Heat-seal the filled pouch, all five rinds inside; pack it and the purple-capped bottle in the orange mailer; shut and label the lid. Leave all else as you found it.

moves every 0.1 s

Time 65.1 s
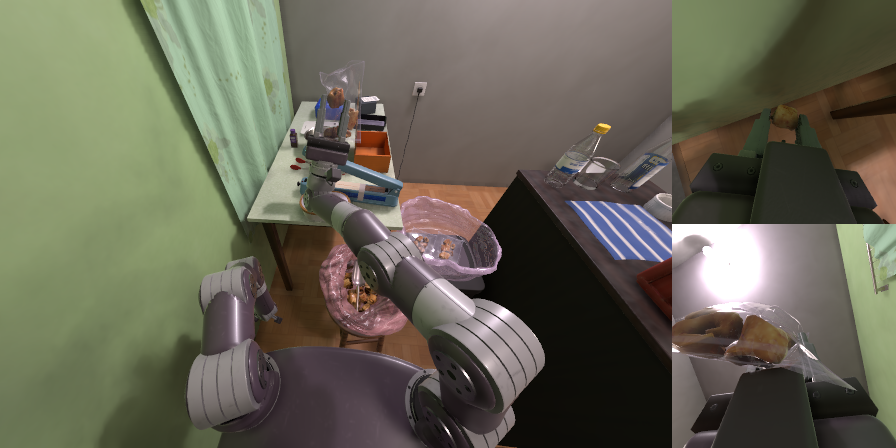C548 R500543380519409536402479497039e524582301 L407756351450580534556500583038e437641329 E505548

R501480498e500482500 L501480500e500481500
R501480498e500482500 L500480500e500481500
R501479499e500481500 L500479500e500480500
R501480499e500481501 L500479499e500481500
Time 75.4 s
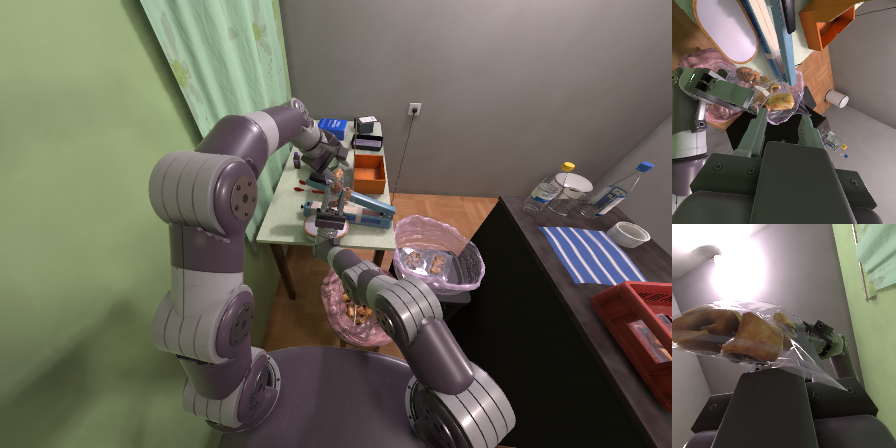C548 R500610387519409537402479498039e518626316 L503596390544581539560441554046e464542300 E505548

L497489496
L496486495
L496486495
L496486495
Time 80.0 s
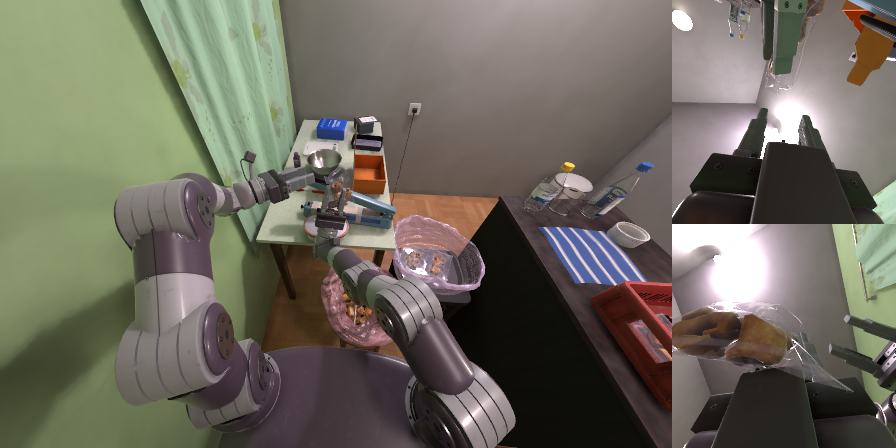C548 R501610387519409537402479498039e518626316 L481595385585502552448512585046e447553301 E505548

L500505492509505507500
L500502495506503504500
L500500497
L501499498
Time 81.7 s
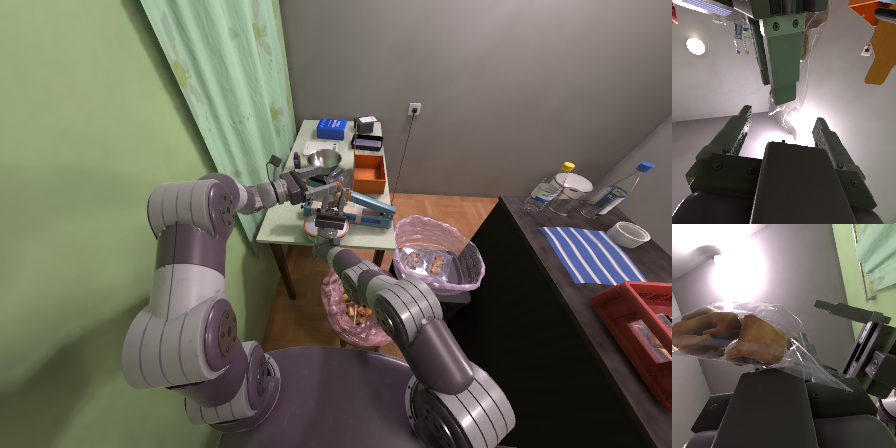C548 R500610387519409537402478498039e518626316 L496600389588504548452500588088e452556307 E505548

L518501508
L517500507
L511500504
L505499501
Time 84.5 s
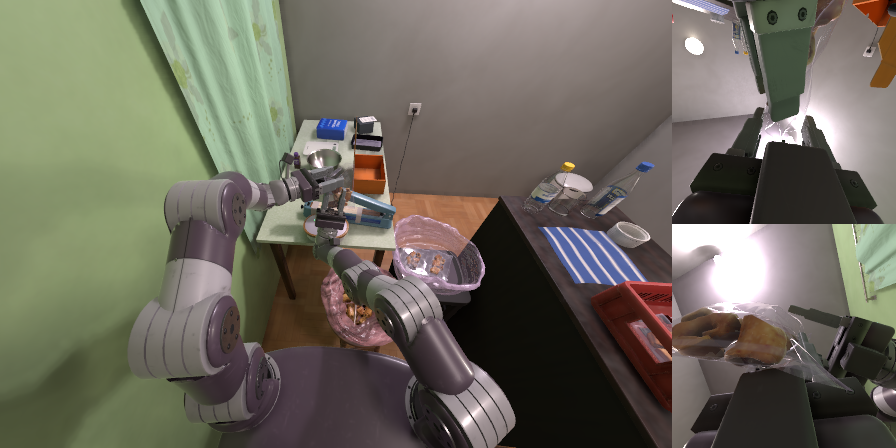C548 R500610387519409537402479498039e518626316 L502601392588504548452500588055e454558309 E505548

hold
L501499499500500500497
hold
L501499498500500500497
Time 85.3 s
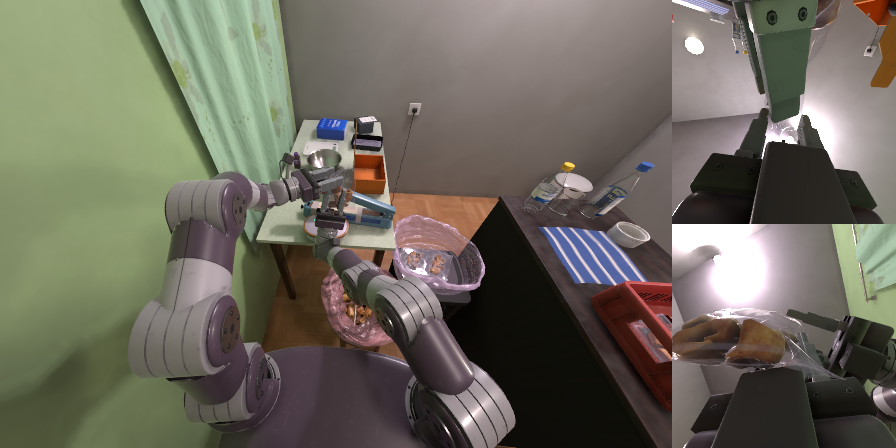C548 R500610387519409537402479498039e518626316 L502601392588503548452500588043e454558309 E505548

hold
L500499499500500500497
hold
L501499498500500500497
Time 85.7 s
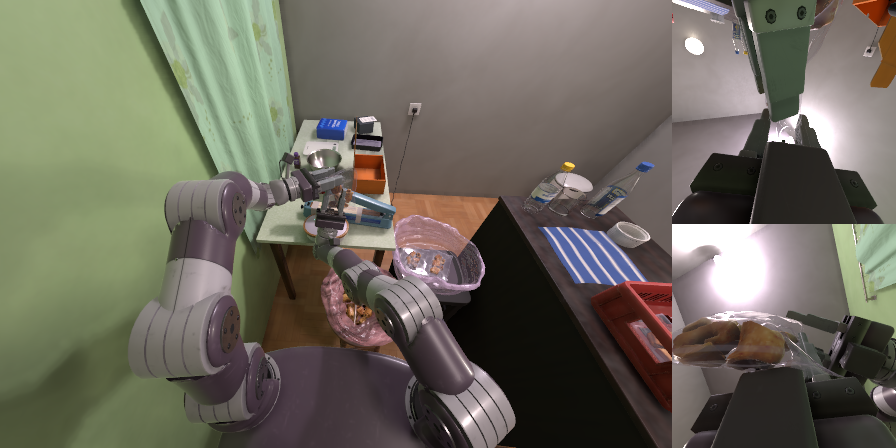C548 R500610387519409537402479498039e518626316 L502601392588504548452500588037e454558309 E505548

L501499498
L501499499501500500497
hold
L501499499500500500497
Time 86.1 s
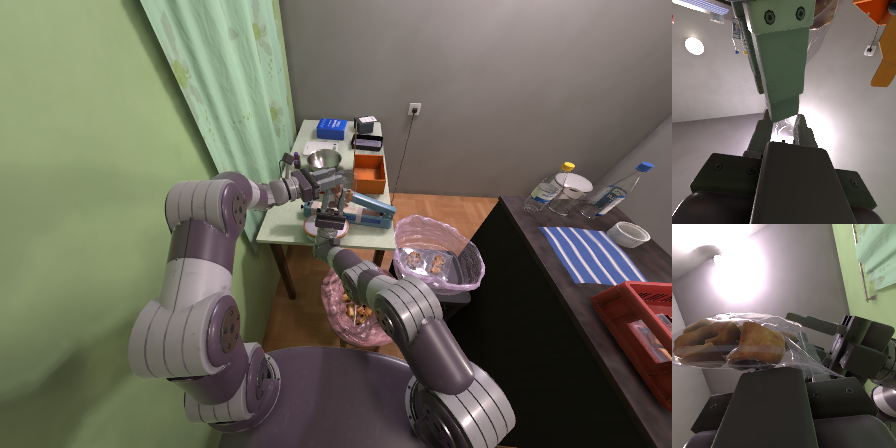C548 R500610387519409537402479498039e518626316 L502601392588503548452500588031e454558309 E505548

hold
L501499498500500500497
hold
L501499499500500501497
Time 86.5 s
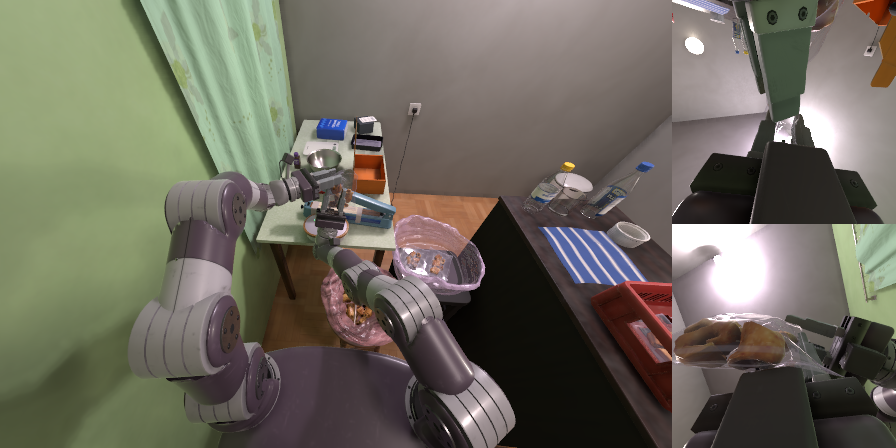C548 R500610387519409537402479498039e518626316 L502601392588503548452500588026e454558309 E505548

hold
L501499499500500500497
hold
L500499499500500500497
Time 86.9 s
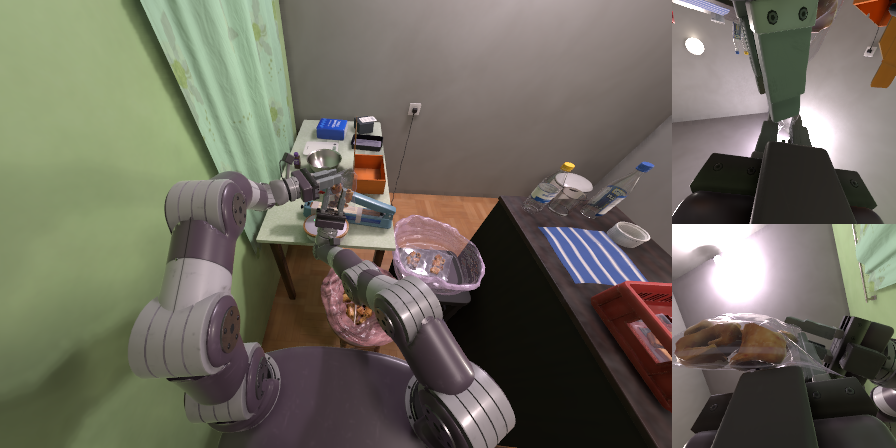C548 R500610387519409537402479498039e518626316 L502601392588504548452500588020e454558309 E505548

hold
L501499499501499500497
hold
L501499499500500500497
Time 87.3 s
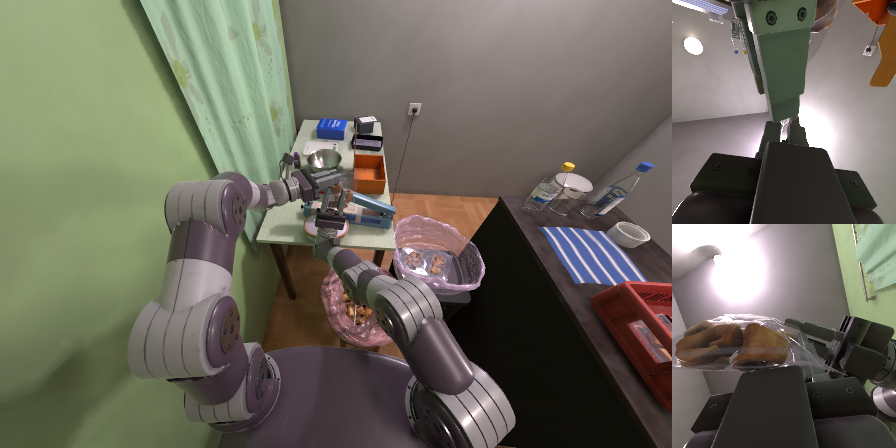C548 R500610387519409537402479498039e518626316 L502601392587503548452500588014e454558309 E505548

hold
L501499499500500500497
hold
L501499498500500501497
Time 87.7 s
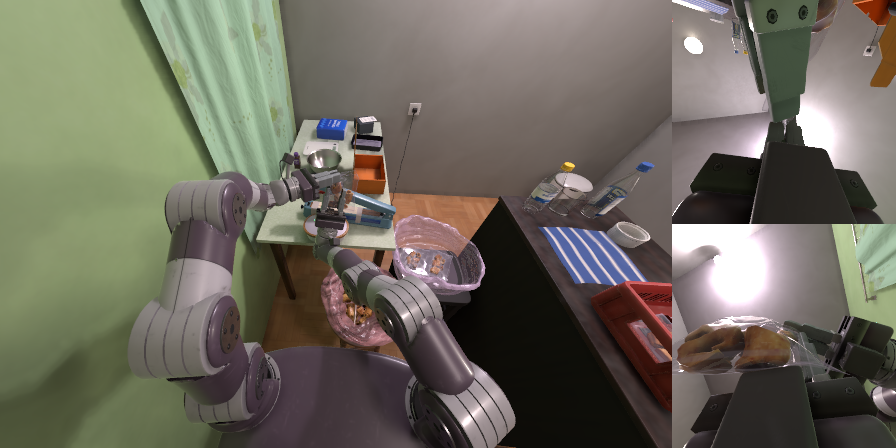C548 R500610387519409537402479498039e518626316 L502601392588503548452500588006e454558309 E505548

hold
hold
L500499499500500500507
R501499499500500500517
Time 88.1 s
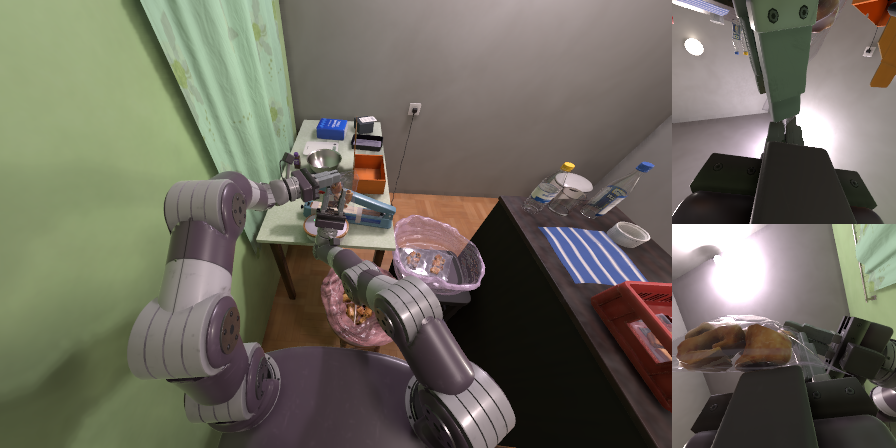C548 R500610387519409537402479498039e518626316 L502601392588504548452500588006e454558309 E505548

hold
hold
L501499499
hold
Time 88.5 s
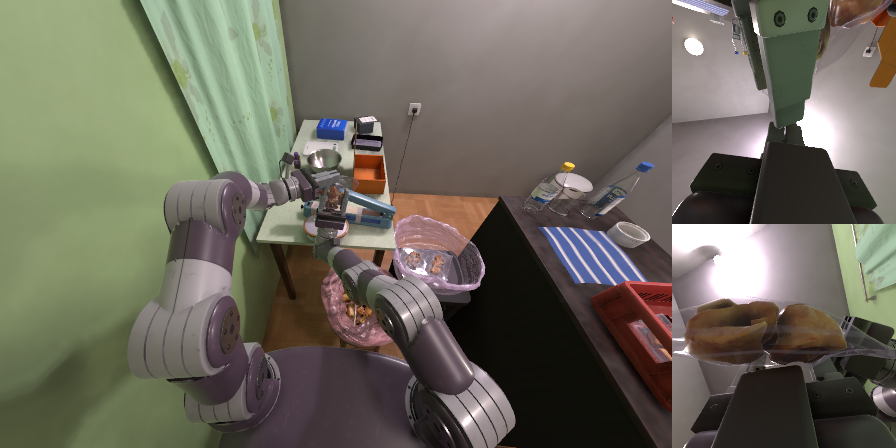C548 R500610387519409537402479498056e518626316 L502601392588504548452500588006e454558309 E505548

hold
hold
R502500496498500501500
R504501492496500501500
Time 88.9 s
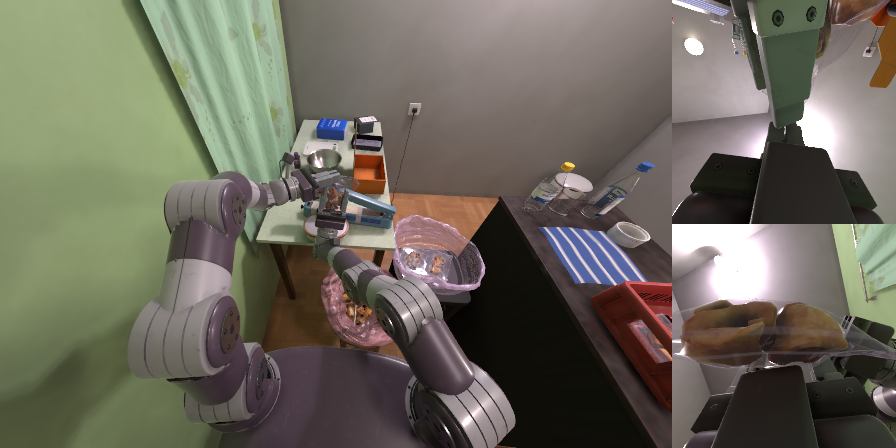C548 R501610387519409538402478498056e518625315 L502601392588504548452500588006e454558309 E505548

R506502489494500500500 L500496500
R507502489493501500500e504487487 L498492501e500501501
R510501489494503496500e503495491 L497489503e499498500
R513498489495507490500 L497488503
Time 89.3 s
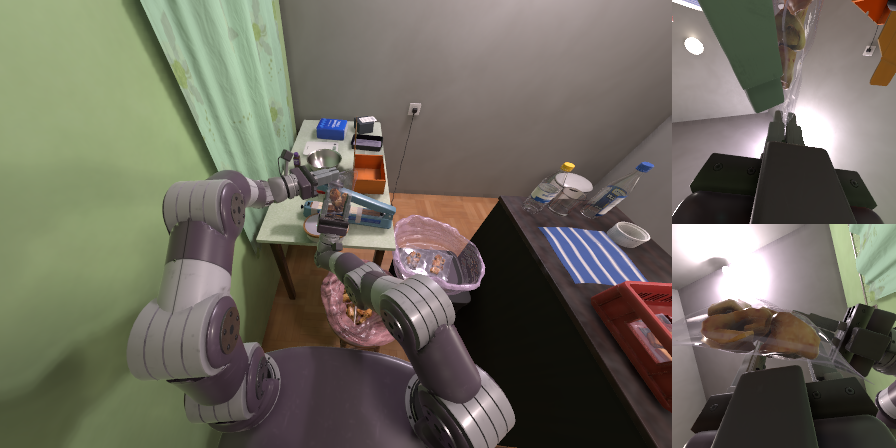C548 R503611383519413545402479500056e520620310 L501599393588504548452500588006e454557309 E505548

R517495490496510484500e520486491 L497488504e499499500
R519494490498513481500 L498489504
R520493490499514478500e525486492 L497488504e500501500
R520492490498515477500 L497488503
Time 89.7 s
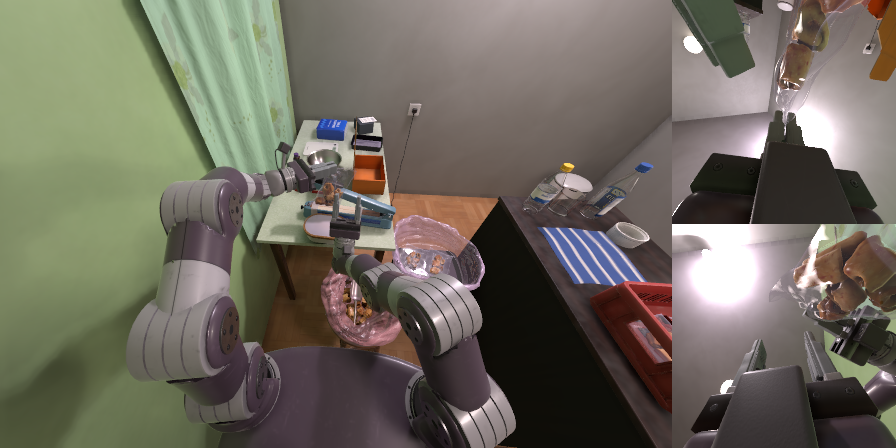C548 R510610379502412548402507518056e529613306 L499595395588504548452500588006e453558308 E505548

R519492491498516477500 L497488503
R518493493499518478500 L497488503
R518493497499521479500 L497491502
R517493500499524480500
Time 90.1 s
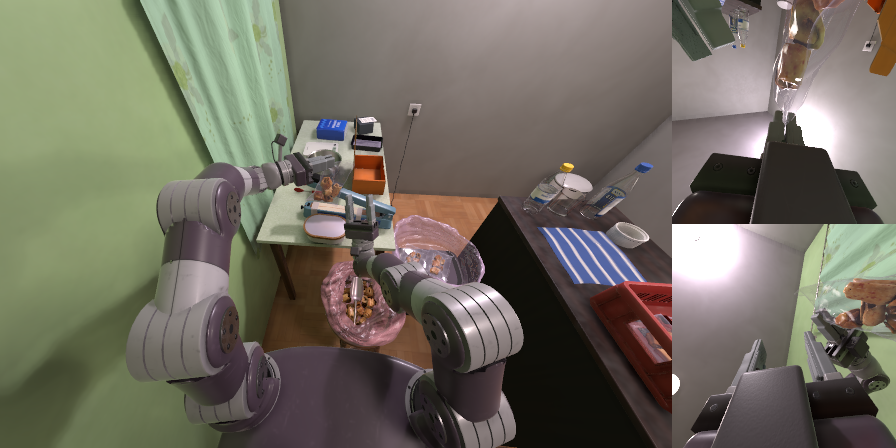C548 R517608377488415552414535538056e538606303 L498591397588504548452500588006e453557308 E505548

R516492502500528480500
R516492503501530480500 L501499499
R516491504501530480500e504494498 Le500497503
R516492504500530481500
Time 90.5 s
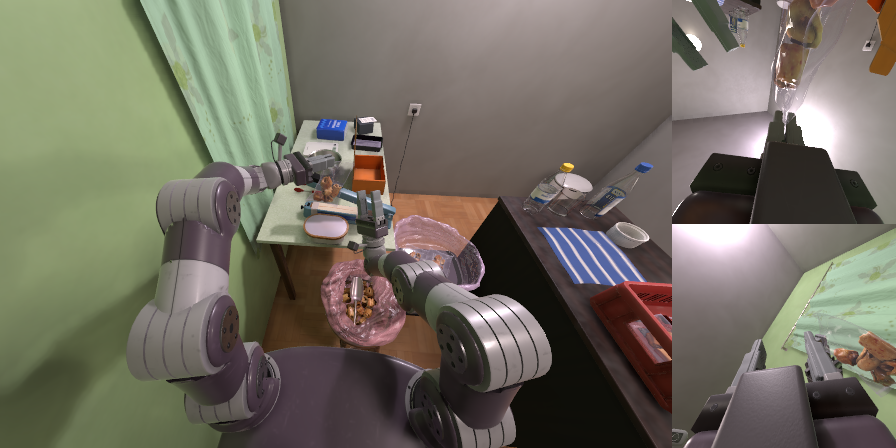C548 R524604379486419557455557569056e542600301 L498590397588504548452500588006e453556309 E505548

R515492504500529481500e504478510 Le500500501
R514491503502528480500
R511493505504525480500
R509494506506522480497
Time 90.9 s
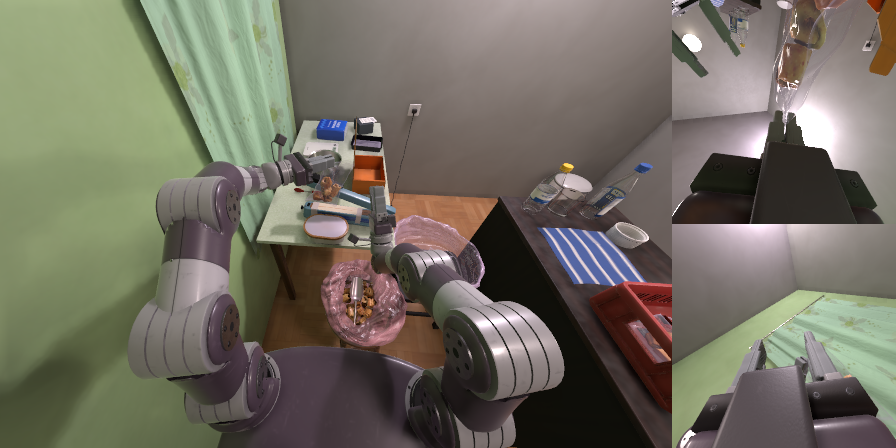C548 R530602381486422561503561579056e544594303 L498591397588504548452500588006e453556309 E505548

R506494507507517479496
R502496508508513478497
R500497509510509477500
R498498510511508476497
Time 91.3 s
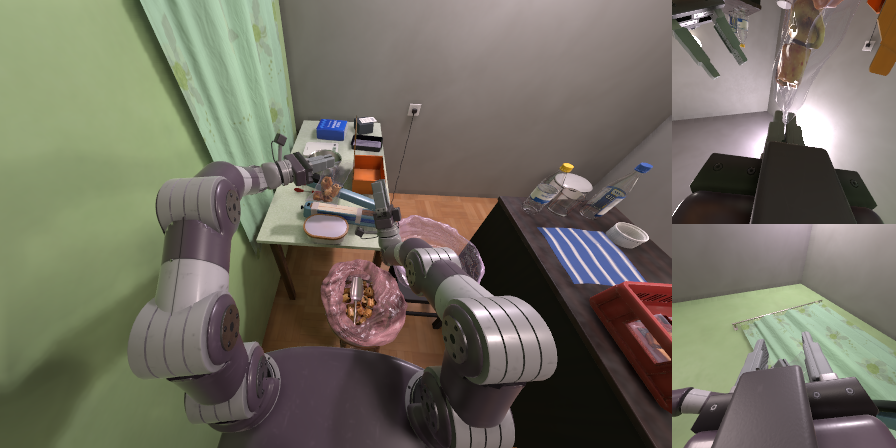C548 R531601385473421555536544582050e549596307 L498591397588504548452500588006e453556308 E505548

R498498510510507476500
R498498510510507476500
R498499510510507476500
R498500511510507476500
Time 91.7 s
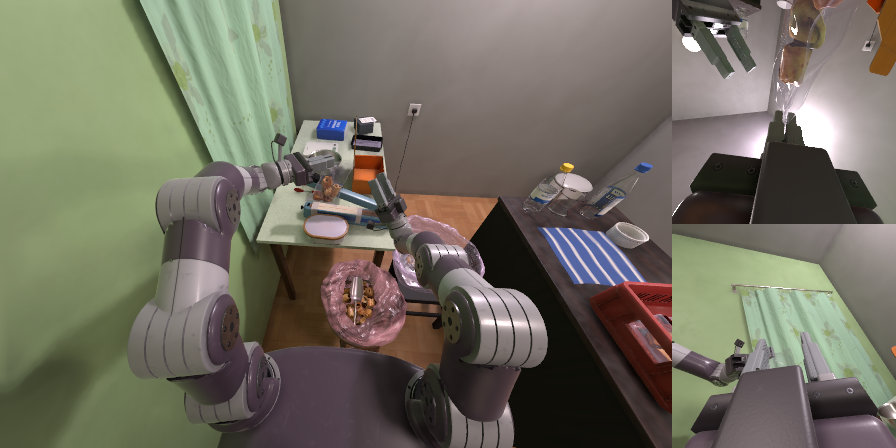C548 R530600389452426546555515582047e555599311 L498591397588504548452500588006e452556308 E505548

R499500508508505482500
hold
hold
R499498498
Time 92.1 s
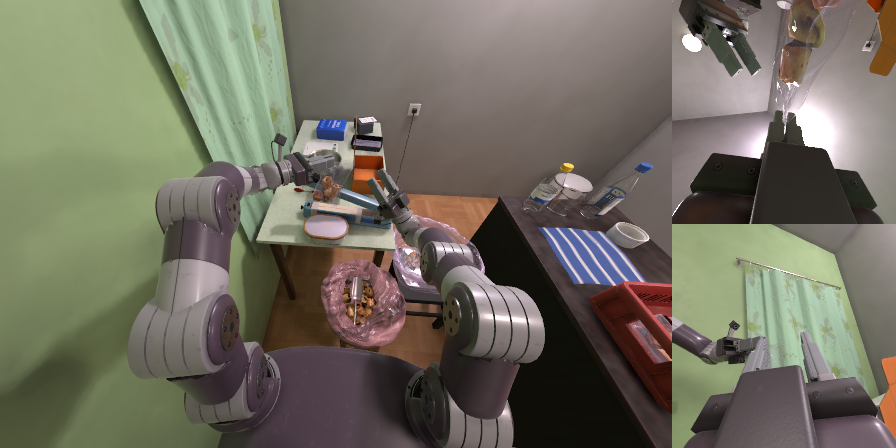C548 R529601392442431543560500580047e557599312 L498591397588504548452500588006e452556308 E505548

hold
hold
L499499499
L499499499
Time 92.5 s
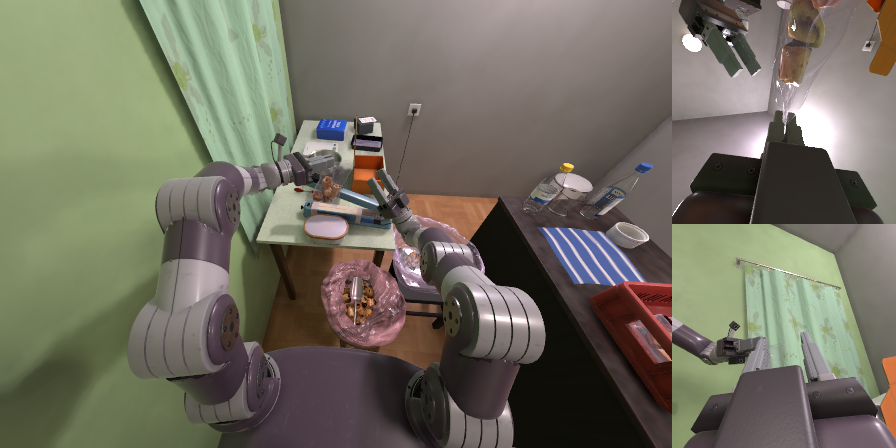C548 R529600391442431544560500580047e557599312 L497591397588504548452500588006e452556308 E505548

hold
hold
R494504504501498505500
R487509509501495511500
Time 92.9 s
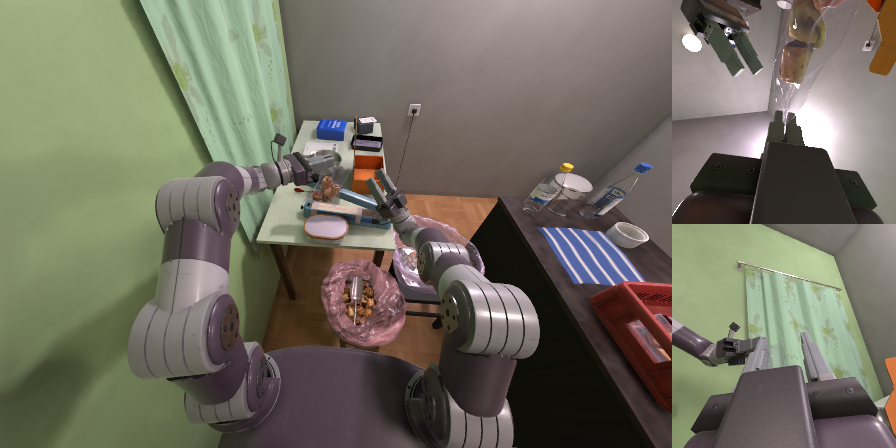C548 R528601393445428542558502581047e557601313 L497591397588504548452500588006e452556309 E505548

R484512511501494514500
R484513511501494515500
R485513510501495515500
R485512509501495514500
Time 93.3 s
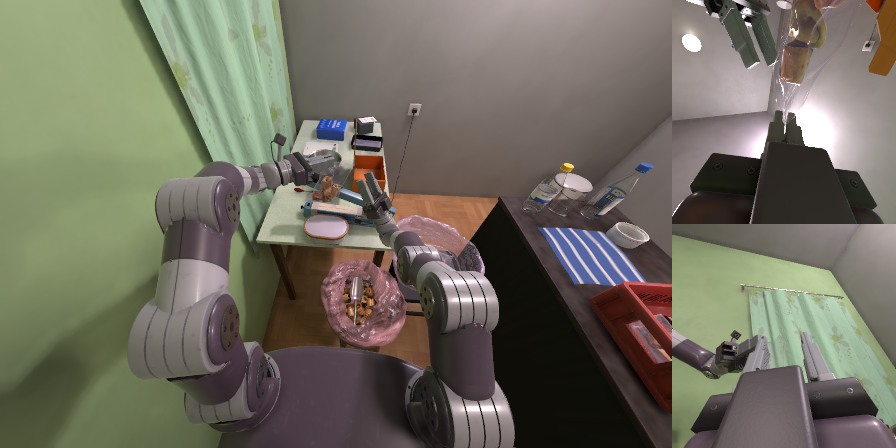C548 R521607398458417536550512586047e550613320 L497591397588504548452500588006e452556308 E505548

R484506507501496511500
R483500505500497507500
R483493503
R484489502500500501500
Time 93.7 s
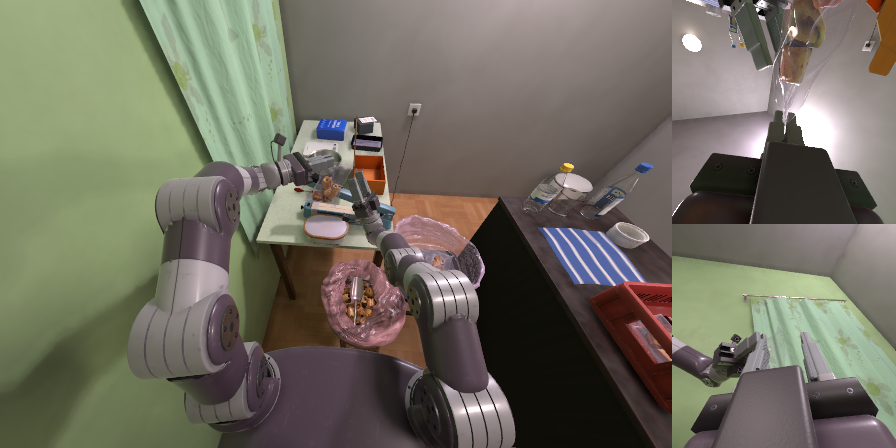C548 R514606400463414534545516588047e544620323 L498591397588504548452500588006e452556308 E505548

R485488502
R486490501
R487491501
R489491501
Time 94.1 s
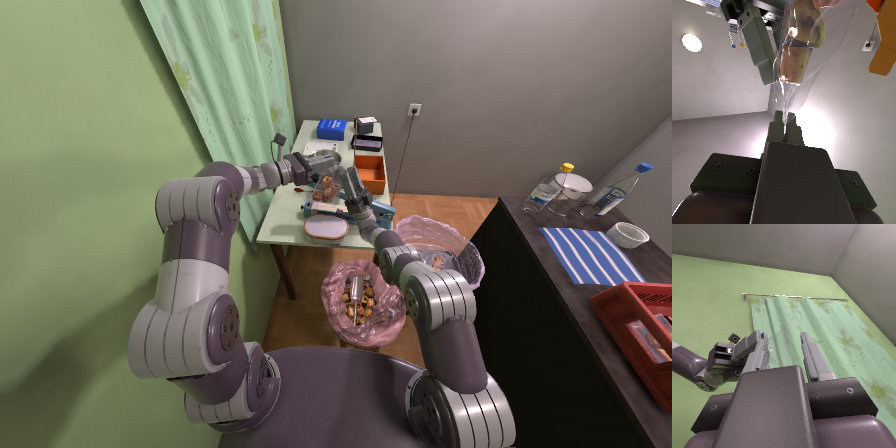C548 R508603401464413535545516588047e540618323 L498591397588504548452500588006e452556308 E505548

R493493500
hold
hold
R501500499500500500497
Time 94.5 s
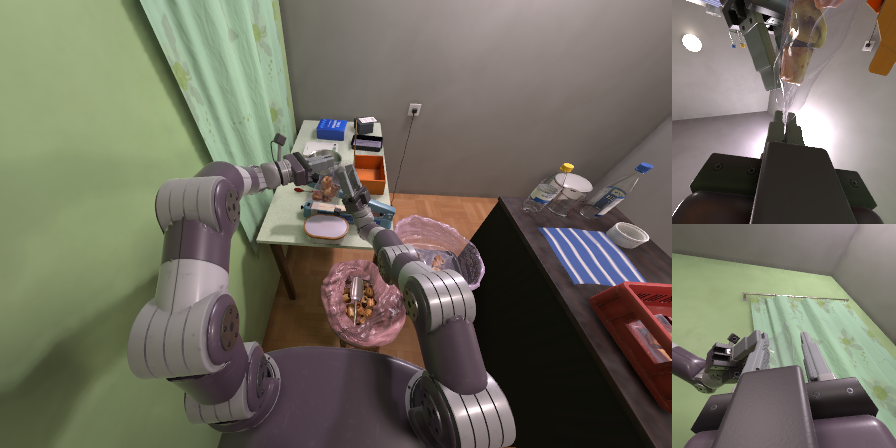C548 R507602401464413535545516588047e539617323 L498591397588504548452500588006e452556308 E505548

hold
R501499498500500500497
hold
R501499499500500500497
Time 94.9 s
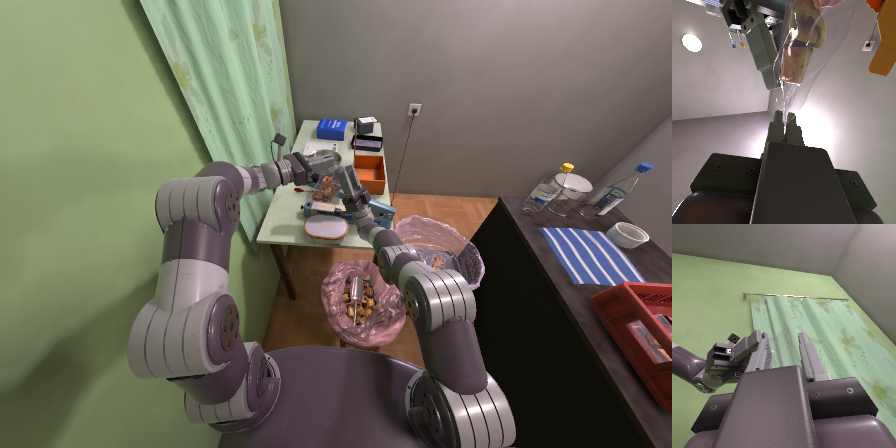C548 R507602401464414535545516588041e539617323 L498591397588504548452500588006e452556308 E505548

hold
R500499499500500500497
hold
R500499498500500500497
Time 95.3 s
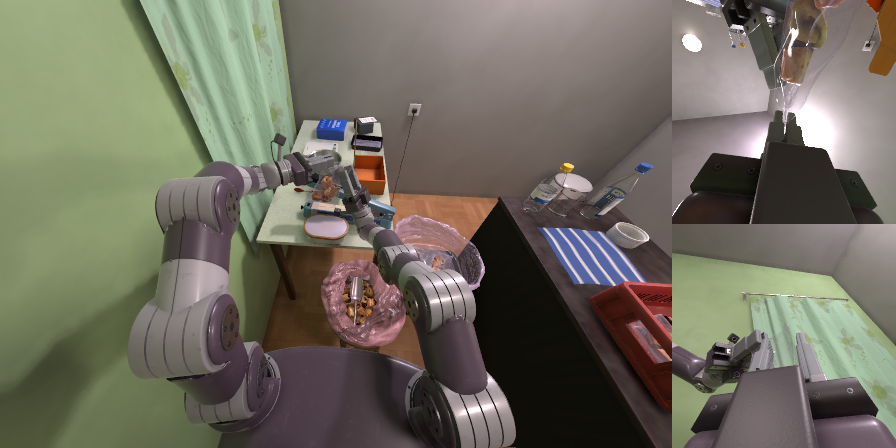C548 R507602401464414535545516588032e539617323 L498591397588504548452500588006e452556308 E505548

hold
R501498499500500500497
R501498499
R501499499500500500497
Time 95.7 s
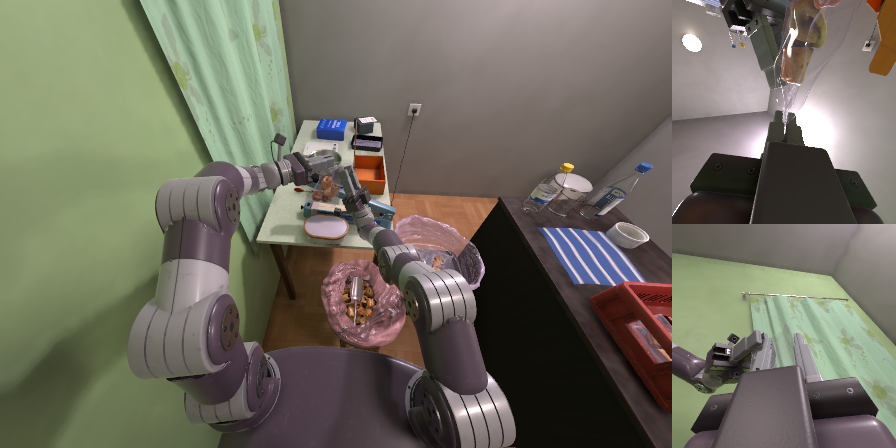C548 R507602401464414535545516588026e539617323 L498591397588504548452500588006e452556308 E505548

hold
R501499498500500500497
hold
R500498499500500500497
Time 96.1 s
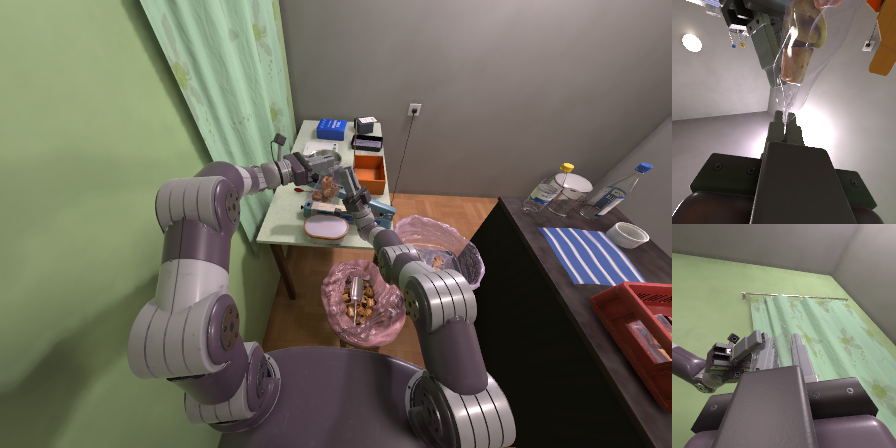C548 R507602401464414535545516588020e539617323 L498591397588504548452500588006e452556308 E505548

R500498499
R500499499501500501497
hold
R501499498500500500497
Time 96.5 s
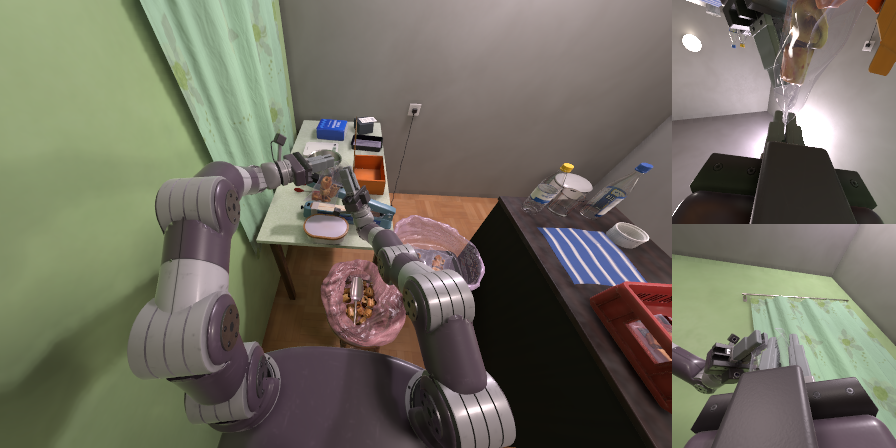C548 R507602401464413534545516588014e539617323 L498591397588504548452500588006e452556308 E505548

R501499498
R501499498500500500497
R500499499
R500499499500500500497
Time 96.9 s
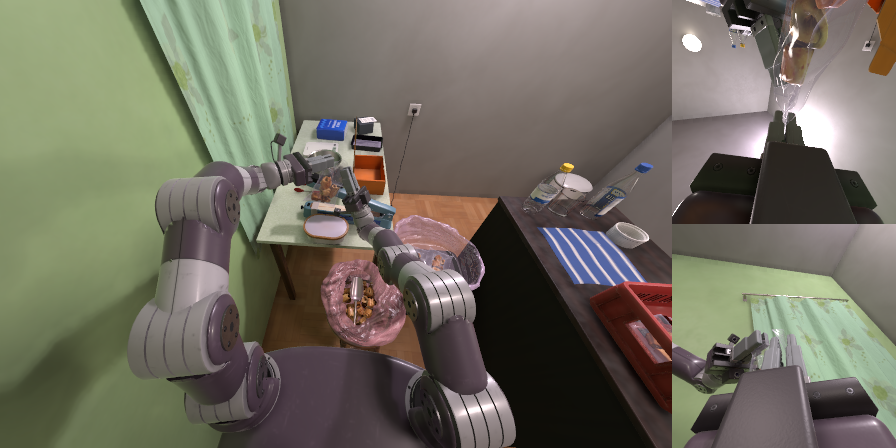C548 R507602401464413535545516588011e539617323 L498591397588504548452500588006e452556308 E505548

hold
R501499499500500500497
hold
hold
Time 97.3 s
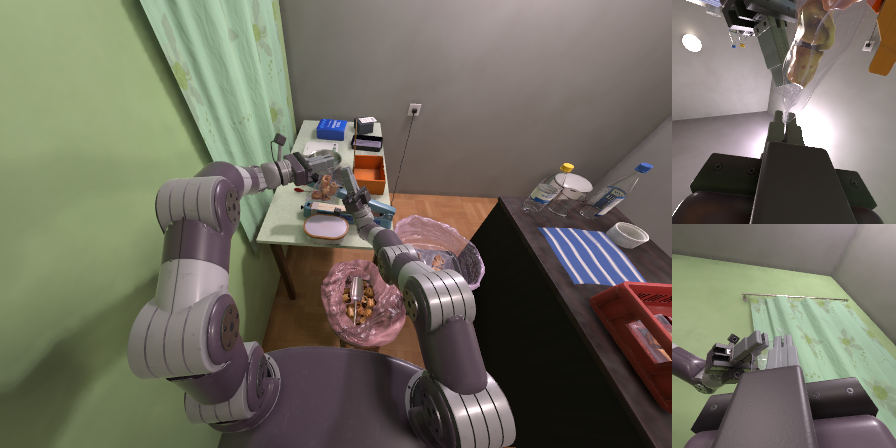C548 R507602401464413535545516588002e539617323 L498591397588504548452500588006e452556308 E505548

hold
hold
R500499498500500500507
hold
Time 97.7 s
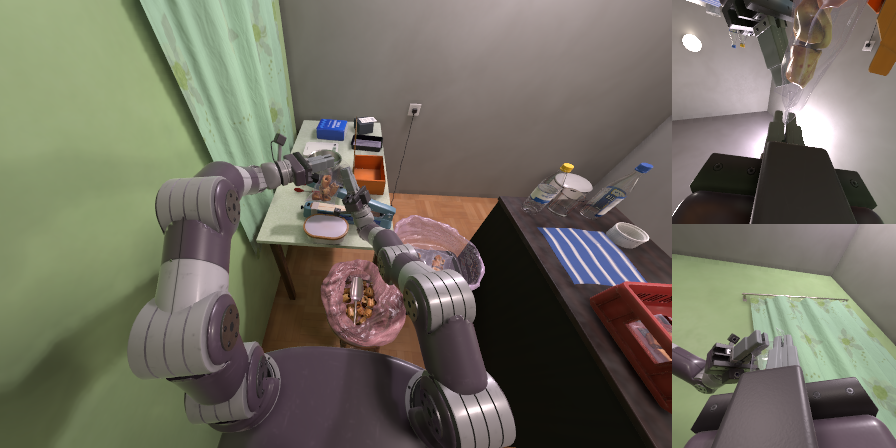C548 R507602401464413535545516588002e539617323 L498591397588504548452500588006e452556308 E505548

hold
hold
R501499499
hold
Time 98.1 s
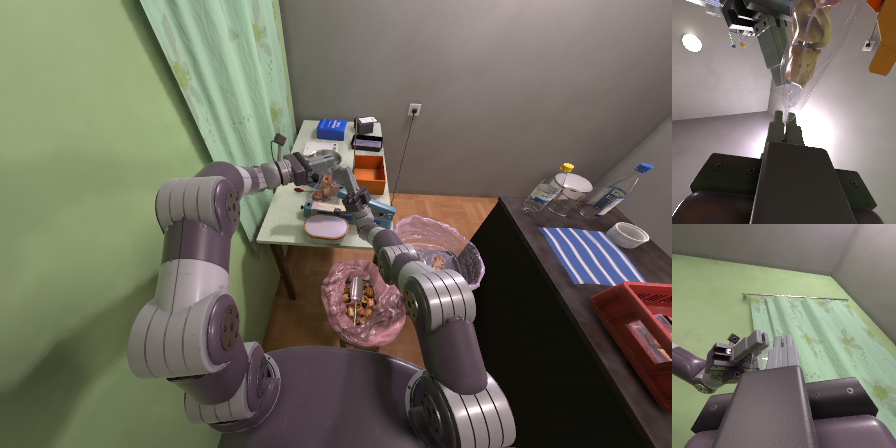C548 R507602401464413535545516588002e539617323 L498591397588504548452500588006e452556308 E505548

hold
hold
R501499499500500500528
hold
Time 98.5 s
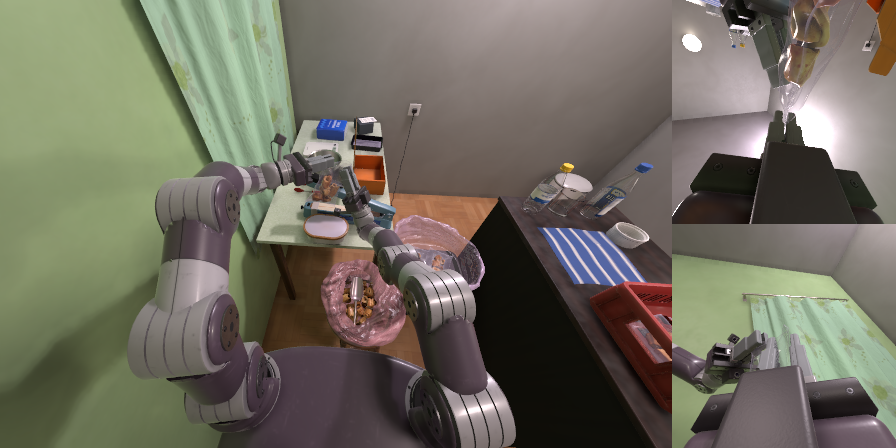C548 R507602401464413535545516588030e539617323 L498591397588504548452500588006e452556308 E505548

hold
hold
R498499498500500498500
R495498498500500495500
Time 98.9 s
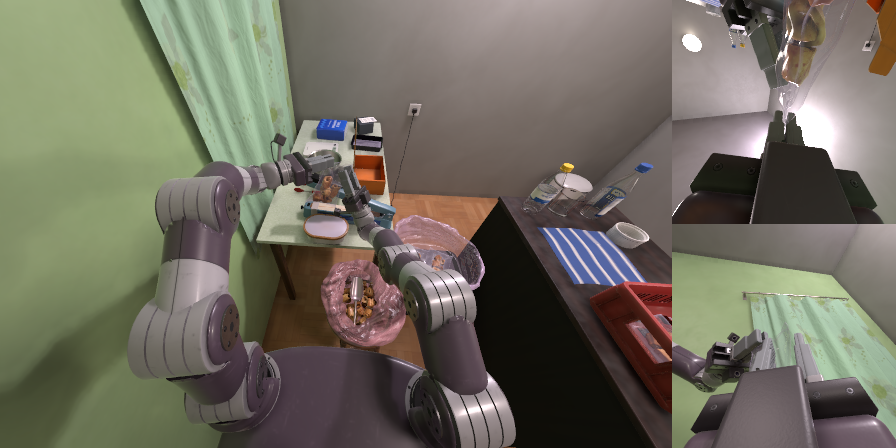C548 R507602401462414535546516588030e539617323 L498591397588504548452500588006e452556308 E505548

R493498499500500493500
R493498499500500492500
R494499498500500493500
hold
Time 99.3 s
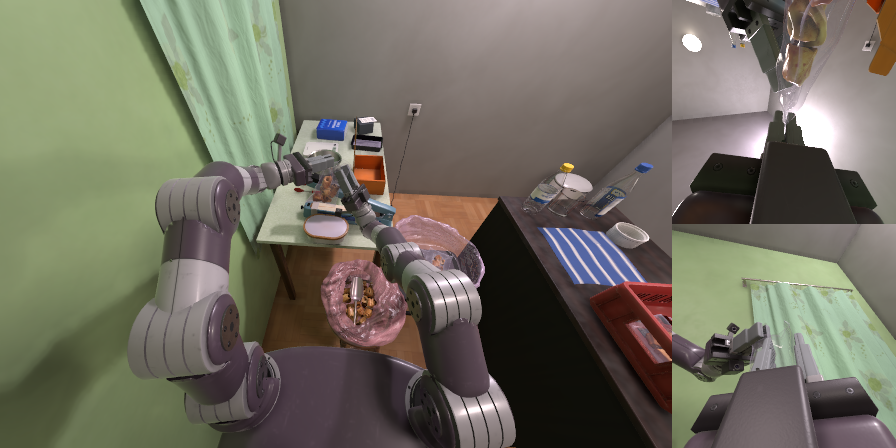C548 R504602401454418535547511588030e540614323 L498591397588504548452500588006e452556308 E505548

hold
hold
R501499499500500500497
hold
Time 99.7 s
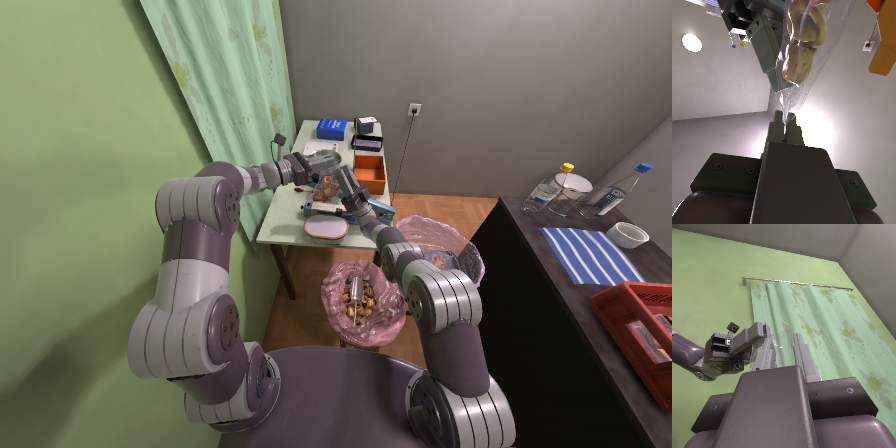C548 R504602401454419535547511588027e541614323 L498591397588504548452500588006e452556308 E505548

R500499499500500500497
R500498499500500500497
R500498499500500500497
R501499498501500500497
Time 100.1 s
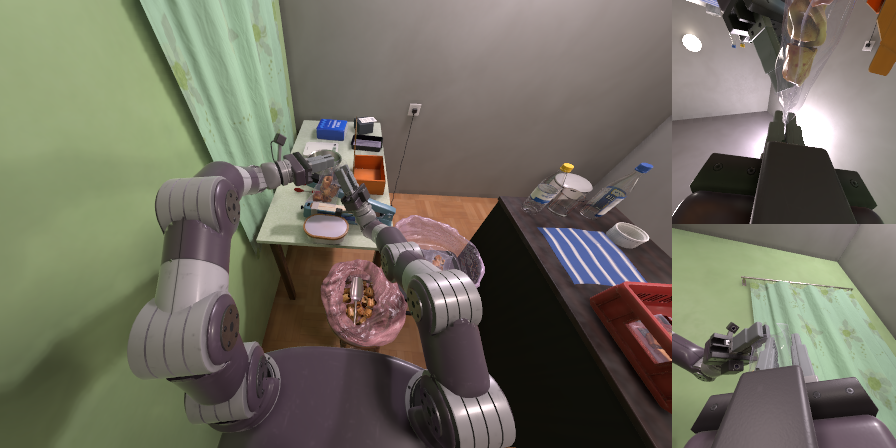C548 R504601401454419535547511588021e541614323 L498591397588504548452500588006e452556308 E505548

R501499498501500500497
R501499499500500500497
R500499499500500500497
R500499499500500500497
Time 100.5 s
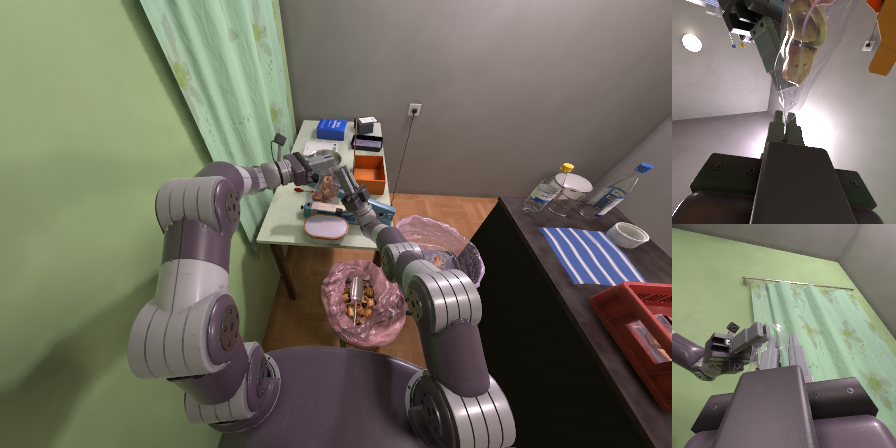C548 R504601401454418535547511588015e541614323 L498591397588504548452500588006e452556308 E505548

R500499498500500500497
R501499498500500500497
R501499499500500500497
R501499499500500500497
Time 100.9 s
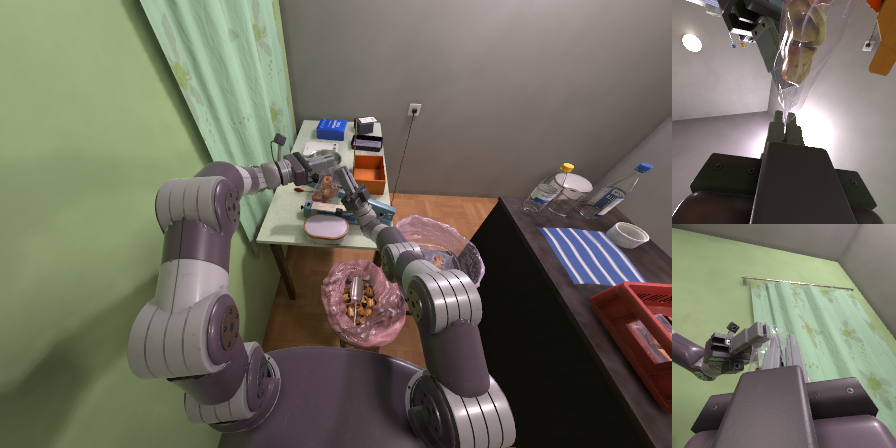C548 R504601401454419535547511588007e541614323 L498591397588504548452500588006e452556308 E505548

hold
R500499498500500500497
hold
hold
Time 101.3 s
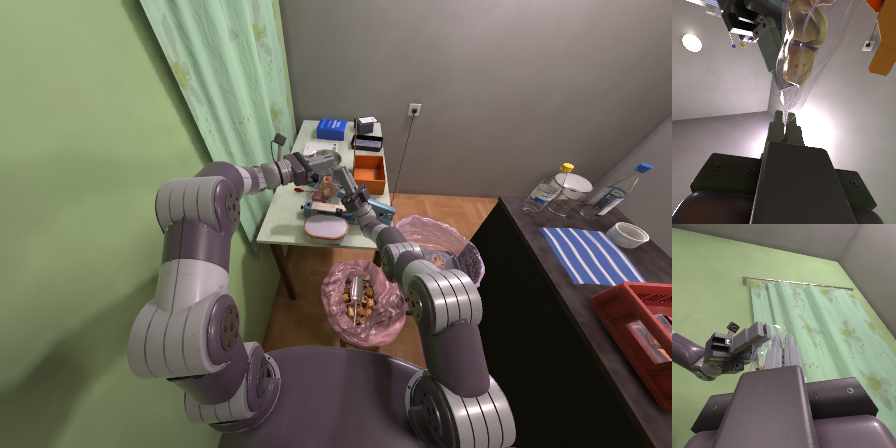C548 R504602401454419535547511588006e541614323 L498591397588504548452500588006e452556308 E505548

hold
hold
R501499499500500500507
hold
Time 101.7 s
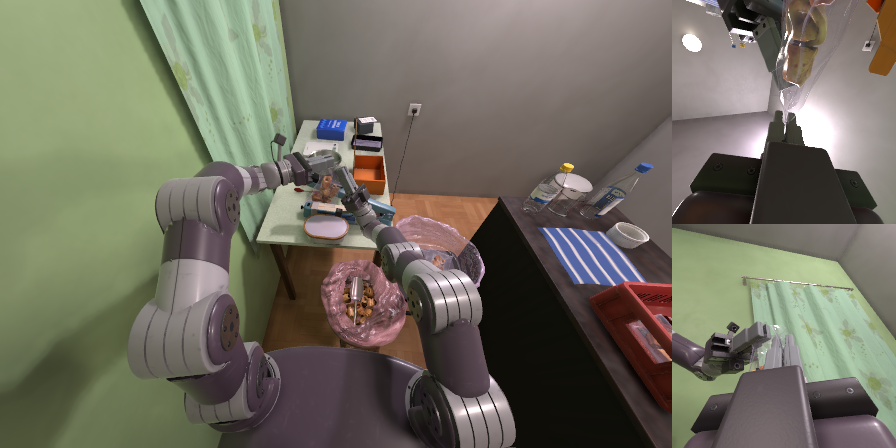C548 R504602401454419535547511588006e541614323 L498591397588504548452500588006e452556308 E505548

hold
hold
hold
hold
L500499499501500500524
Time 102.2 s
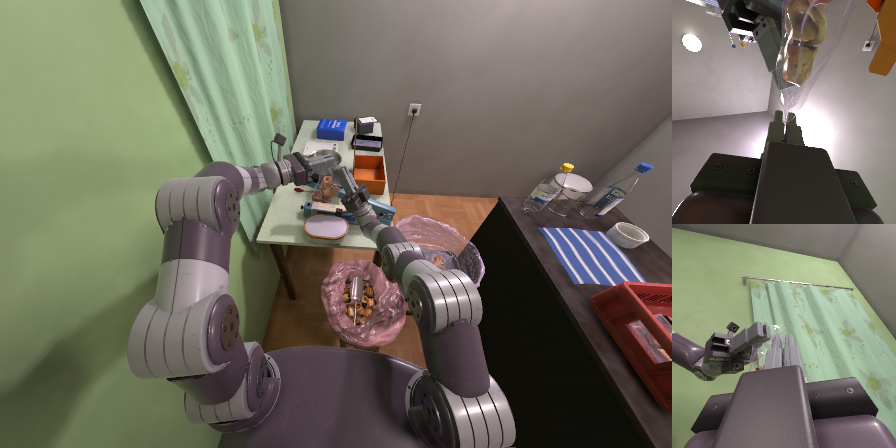C548 R504602401454419535547511588006e541614323 L498591397588504548452500588006e452556308 E505548

hold
L501499499500500500500
hold
hold
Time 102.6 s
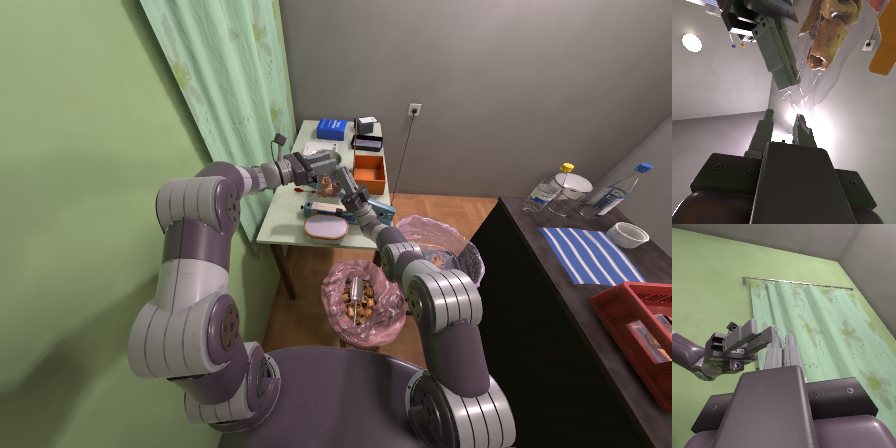C548 R504602401454419535547511588006e541614323 L498591397588504548452500588030e452556308 E505548

hold
L496498496
L489496492
L483494490
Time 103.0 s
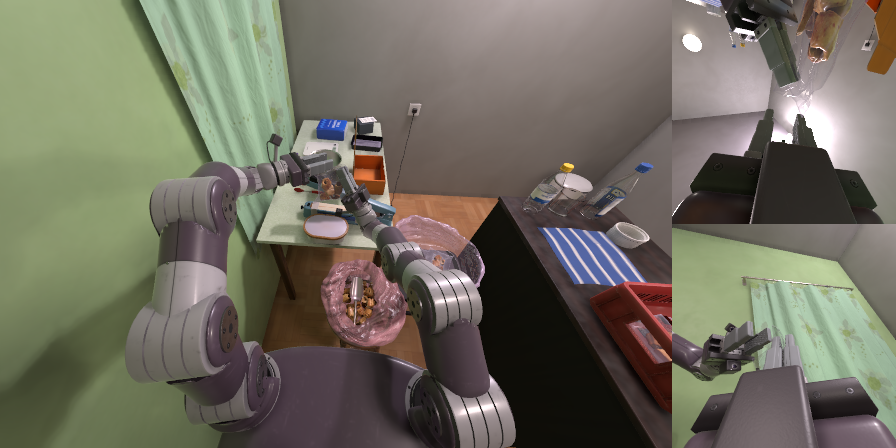C548 R504602401454419535547511588006e541614323 L495590396588504548452500588030e452556307 E505548

L482494489
L482495490501500498500
L483498492502501495500
R501497498500501498500 L485501496504501492504
